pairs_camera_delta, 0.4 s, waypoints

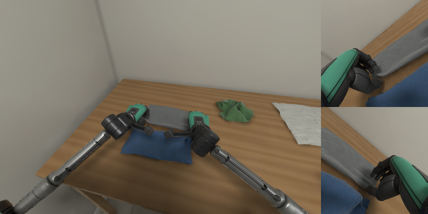R 134 85 574, 8 43 90, 13 -90 42, 22, tips 15 28 124, 21 65 125, 4 65 126, -13 65 122, -28 67 109. L -73 59 609, 13 44 89, -26 88 -40, 21, tips 15 -29 124, 21 -65 125, 4 -65 125, -13 -65 121, -28 -67 109. Base. Head 9 35. Camera 1337, -1 -76 -65

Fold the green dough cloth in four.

R: position x=+5 y=-27 z=-61 rotation rx=-2.8 ry=+0.0 rz=+0.8 grip=-1 thumb thumb_x=+0 thumb_y=+0 thumb_z=+0 index index_x=+0 index_y=-1 index_z=+0 middle middle_x=+0 middle_y=+0 middle_z=+0 ring ring_x=+0 ring_y=+0 ring_z=+0 little little_x=+0 little_y=+0 little_z=+0 | L: position x=-15 y=-29 z=-57 rotation rx=-3.2 ry=-1.3 rz=+0.4 grip=+1 thumb thumb_x=+0 thumb_y=+0 thumb_z=+0 index index_x=+0 index_y=+0 index_z=+0 middle middle_x=+0 middle_y=+0 middle_z=+0 ring ring_x=+0 ring_y=+0 ring_z=+0 little little_x=+0 little_y=+0 little_z=+0 | base forward=+0 left=+0 turn_left=+0.0 | head pan=+0.0 tilt=+0.1
